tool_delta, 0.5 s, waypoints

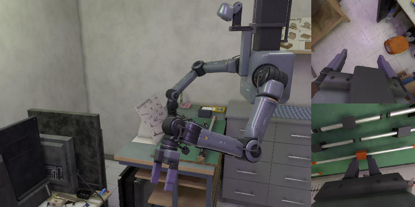R 109 733 1739, 0 100 0, -32 0 -95, 29. L 10 527 779, -24 88 -41, -46 27 85, 94. Base. Camera 769, -1 28 96, 100 2 0

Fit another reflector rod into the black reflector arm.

R500500482500500500471 L500500500
